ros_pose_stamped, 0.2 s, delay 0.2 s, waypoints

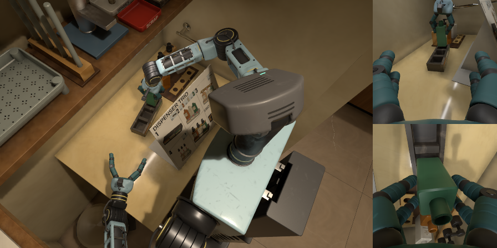R 532 -238 140, 22 -12 -97, 96 20 19, 46, tips 19 -31 131, 19 31 131, -19 31 131, -19 -31 131. L 408 98 164, 44 -90 -7, -89 -43 -13, 112, tips 19 66 131, 19 -66 131, -19 -66 131, -19 66 131. Base. Camera 85 240 1099, 20 -40 -90, -85 -52 4
right_pose: {position: {x: 0.5322, y: -0.2384, z: 0.1397}, orientation: {x: 0.633, y: 0.763, z: 0.023, w: 0.124}}
right_gripper: {position: 0.0459}
right_thumb: {thumb_x: 0.0186, thumb_y: -0.0314, thumb_z: 0.1306}
right_index: {index_x: 0.0186, index_y: 0.0307, index_z: 0.1309}
right_middle: {middle_x: -0.0186, middle_y: 0.0308, middle_z: 0.1310}
right_ring: {ring_x: -0.0186, ring_y: -0.0313, ring_z: 0.1308}
left_pose: {position: {x: 0.4079, y: 0.0975, z: 0.1645}, orientation: {x: 0.593, y: -0.428, z: 0.602, w: 0.321}}
left_gripper: {position: 0.1117}
left_thumb: {thumb_x: 0.0186, thumb_y: 0.0661, thumb_z: 0.1310}
left_index: {index_x: 0.0186, index_y: -0.0662, index_z: 0.1310}
left_middle: {middle_x: -0.0186, middle_y: -0.0662, middle_z: 0.1310}
left_ring: {ring_x: -0.0186, ring_y: 0.0662, ring_z: 0.1310}
base: {forward: 0.0000, left: 0.0000, turn_left: 0.000}

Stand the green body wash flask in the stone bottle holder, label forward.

right_pose: {position: {x: 0.5322, y: -0.2384, z: 0.1247}, orientation: {x: 0.636, y: 0.761, z: 0.023, w: 0.124}}
right_gripper: {position: 0.0314}
right_thumb: {thumb_x: 0.0186, thumb_y: -0.0234, thumb_z: 0.1295}
right_index: {index_x: 0.0186, index_y: 0.0172, index_z: 0.1281}
right_middle: {middle_x: -0.0186, middle_y: 0.0172, middle_z: 0.1281}
right_ring: {ring_x: -0.0186, ring_y: -0.0179, ring_z: 0.1280}
left_pose: {position: {x: 0.4077, y: 0.0975, z: 0.1646}, orientation: {x: 0.593, y: -0.428, z: 0.602, w: 0.320}}
base: {forward: 0.0007, left: 0.0003, turn_left: 0.000}
